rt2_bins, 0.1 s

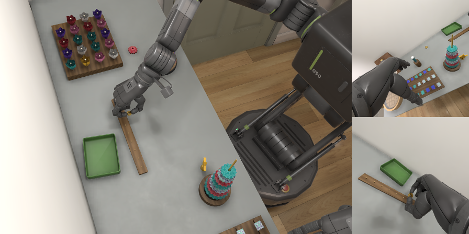R 677 -271 73, 7 13 -99, 98 -20 4, 4, tips 17 33 106, 18 60 108, 7 43 69, -10 41 61, -21 40 56. L 534 276 294, -2 -8 -100, -98 20 0, 96, tips 15 12 123, 21 -106 124, 4 -106 125, -13 -107 122, -28 -104 102. Camera 901 168 978, -34 -34 -88, -82 56 9

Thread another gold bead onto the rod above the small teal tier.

0 124 143 139 128 128 128 252 128 128 128 128 128 128 128 128 128 128 128 128 128 128 128 128 128 128 128 128 128 0 128 128 128 128 128 128 128 128 128 128 128 128 128 128 128
